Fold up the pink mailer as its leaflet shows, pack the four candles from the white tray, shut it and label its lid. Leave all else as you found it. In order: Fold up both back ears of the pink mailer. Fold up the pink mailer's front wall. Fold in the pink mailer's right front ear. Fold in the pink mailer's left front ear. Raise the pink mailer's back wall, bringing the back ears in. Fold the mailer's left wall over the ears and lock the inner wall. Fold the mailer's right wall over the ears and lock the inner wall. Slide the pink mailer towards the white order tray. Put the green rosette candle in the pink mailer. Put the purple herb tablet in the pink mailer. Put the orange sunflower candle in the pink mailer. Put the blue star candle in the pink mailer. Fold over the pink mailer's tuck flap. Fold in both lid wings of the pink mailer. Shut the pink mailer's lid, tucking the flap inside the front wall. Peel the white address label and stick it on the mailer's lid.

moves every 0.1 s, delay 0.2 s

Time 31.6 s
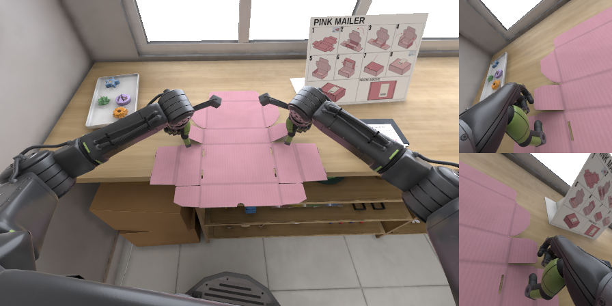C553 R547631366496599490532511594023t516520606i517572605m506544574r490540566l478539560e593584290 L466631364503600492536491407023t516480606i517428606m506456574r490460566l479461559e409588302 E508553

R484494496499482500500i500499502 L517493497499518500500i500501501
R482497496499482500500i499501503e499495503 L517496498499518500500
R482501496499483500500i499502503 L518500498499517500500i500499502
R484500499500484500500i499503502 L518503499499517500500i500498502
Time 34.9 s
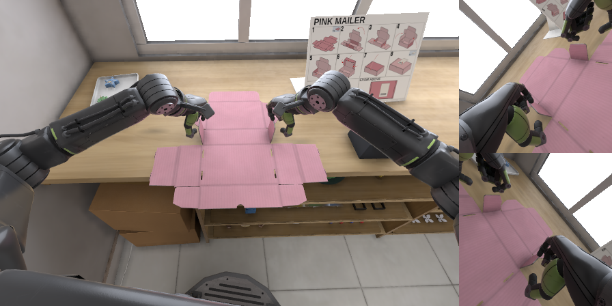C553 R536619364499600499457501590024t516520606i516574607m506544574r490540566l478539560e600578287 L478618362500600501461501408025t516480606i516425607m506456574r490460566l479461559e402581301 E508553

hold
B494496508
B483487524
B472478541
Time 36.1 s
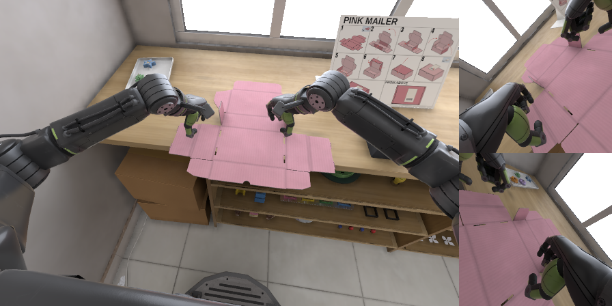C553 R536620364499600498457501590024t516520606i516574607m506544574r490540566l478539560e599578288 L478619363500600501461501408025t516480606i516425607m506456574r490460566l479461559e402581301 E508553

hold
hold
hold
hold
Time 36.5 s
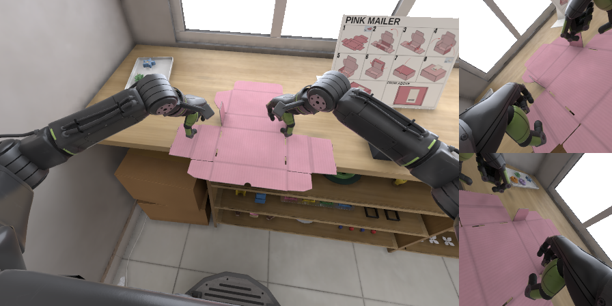C553 R537619364499600499457501590024t516520606i516574607m506544574r490540566l478539560e600578288 L478618362500600501461501408025t516480606i516425607m506456574r490460566l479461559e402581302 E508553

hold
R503504477508506502500 L511496500500512500500t499504502i499495502
R506509455516512504500 L522492501500523500500t499507504i499494504
R507511446518513505500 L527490501500527500500i499495504
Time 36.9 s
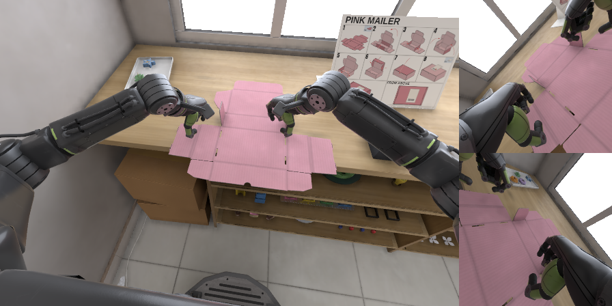C553 R537620360499600503461497592024t516520606i516574607m506544574r490540566l478539560e603580284 L480618362500600501455501411026t516481607i516424608m506456574r490460566l479461559e403580302 E508553

R506511447518513505500 L527491502500527500500
R503513450518512504500 L526492503500527500500
R499516455518511504500 L525493503500527500500
R495520461517508504500 L524493503500527500500
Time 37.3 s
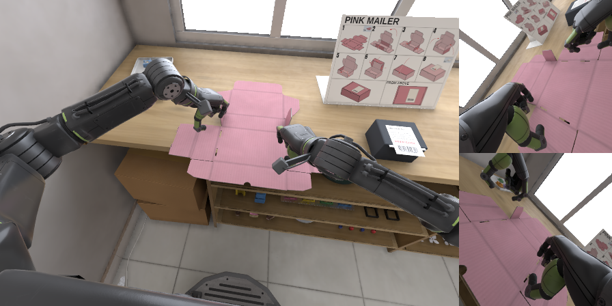C553 R539625339495595531480468593024t516520606i516574607m506544574r490540566l478539560e612593263 L491614364500600500423500436035t515487610i515419612m506456574r490460566l479461559e409578308 E508553

R492524467515505503500e493526460 L524493503500527500500
R491528478512503502500e490522470 L524500502500526500500
R491529489510501501500e488518480 L523510500500524501500
R494524500506500500500 L520524499500521502500
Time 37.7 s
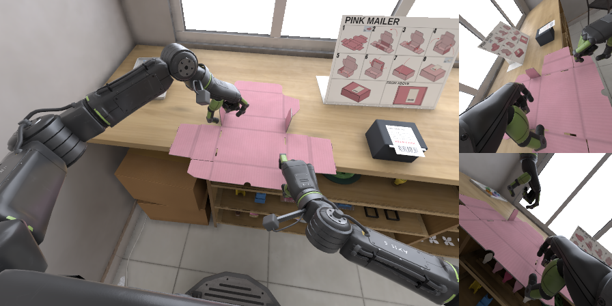C553 R536635326494585552491448585025t516520606i516574607m506544574r490540566l478539560e610605245 L502613366500600500404500472035t515487610i515419612m506456574r490460566l479461559e421576314 E508553

R498517509 L517533499500518502500
R502509517501500500500 L513539498500514502500
R503502521 L509538498501510501500
R501499514 L505534498501505501500
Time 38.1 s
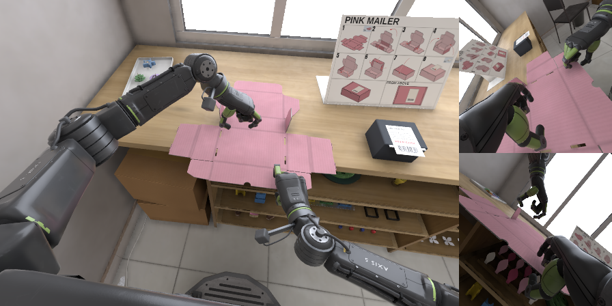C553 R535643330494582557491443582025t516520606i516574607m506544574r490540566l478539560e606609244 L510626365497600499400497499035t515487610i515419612m506456574r490460566l479461559e434580316 E508553

L501527498501502500500
R500498499 L500515498
L499504499
hold
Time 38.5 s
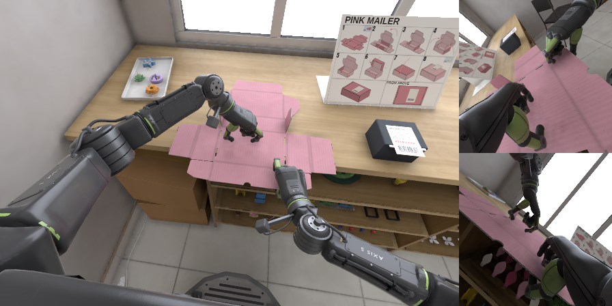C553 R535643333493582557491443581025t516520606i516574607m506544574r490540566l478539560e606609246 L511639365497600500400497505035t515487610i515419612m506456574r490460566l479461559e438585315 E508553

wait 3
R499500499
R498500499 L499498500
hold
L499499499
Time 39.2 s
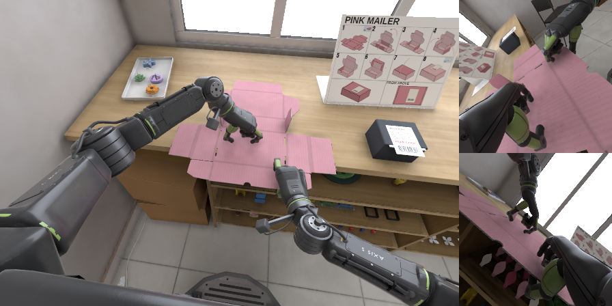C553 R536643333494582557491443581025t516520606i516574607m506544574r490540566l478539560e605609246 L511639365497600500400497505035t515487610i515419612m506456574r490460566l479461559e438585315 E508553

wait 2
L499500499
L499503499
L500505499
L500506499
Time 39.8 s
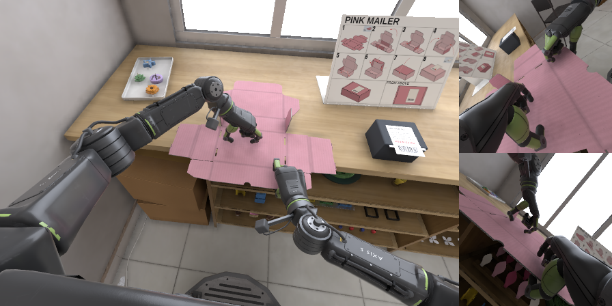C553 R535643333494582557491443581025t516520606i516574607m506544574r490540566l478539560e605609246 L511639365497600500400497505035t515487610i515419612m506456574r490460566l479461559e438585314 E508553

L500506499
L499507499
L498507499
L497507499i500498502
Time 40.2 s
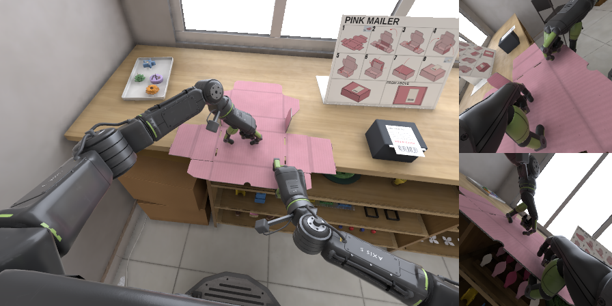C553 R535643334494582557491443581025t516520606i516574607m506544574r490540566l478539560e605609246 L512641366498600501400498504034t515487610i515420611m506456574r490460566l479461559e439586314 E508553

Li500497502
Lt500500501
Li499496503
R500491501 L497508499t499501501
R501478504499500500500 L498510499i499496503
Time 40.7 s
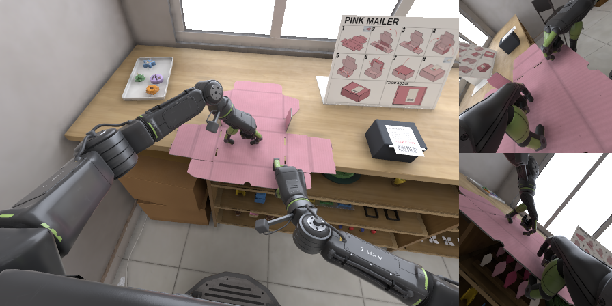C553 R535643334494582557491443581025t516520606i516574607m506544574r490540566l478539560e605609246 L512641366498600501400498504034t516487610i516420610m506456574r490460566l479461559e439586315 E508553

R502470509497500499500t501500500e508487517 L497512499i499495503
R503469516496500499500e507485523 L497514499
R503472522495500499500e504485526 L497515498
R503477528493500499500 L496516498i499494504
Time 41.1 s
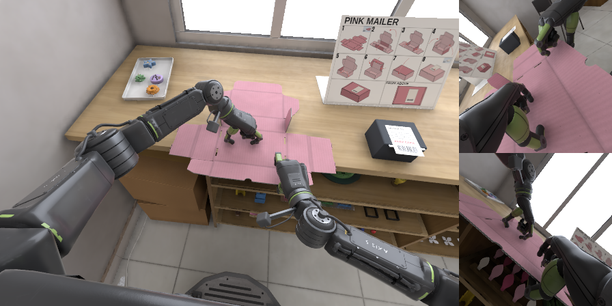C553 R536635337494584555491445583026t517518607i516574607m506544574r490540566l478539560e608605253 L512641367499600501400499504034t515487610i515421611m506456574r490460566l479461559e440587315 E508553

R503486532491500499500t499503498 L496517498i499493504
R504494535489500499500 L496518498t499501502i499492504
R504503536487500499500
R505510535485500498500t499503498
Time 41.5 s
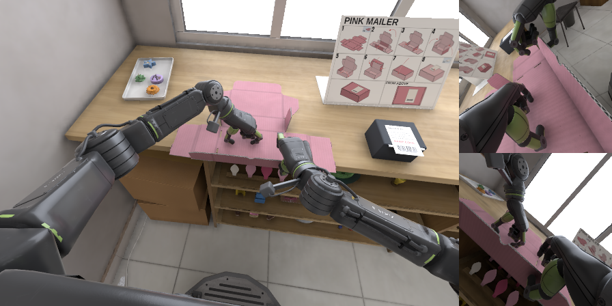C553 R538628348495589545490455589027t517517607i516574607m506544574r490540566l478539560e607599265 L512641367499600501400499504034t516488610i515421611m506456574r490460566l479461559e440587315 E508553

R504511527487500499500t499503498 L496519498i499491505
R502506514493500500500
Re500495505 Lt498501502i499490505
Rt499501500
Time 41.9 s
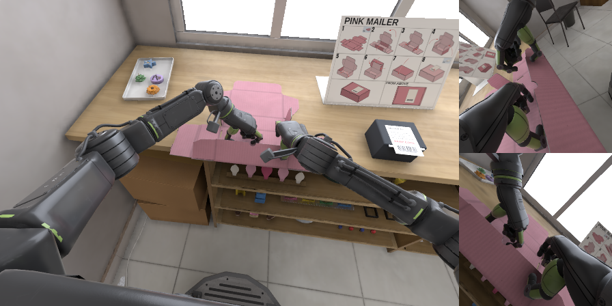C553 R539632358497596527489473596024t517520605i516574607m506544574r490540566l478539560e603595275 L512641367499600501400499504034t516487610i515421611m506456574r490460566l479461559e440587315 E508553

Li499489504
hold
Rt499500500 Lt498502502i499488504
hold
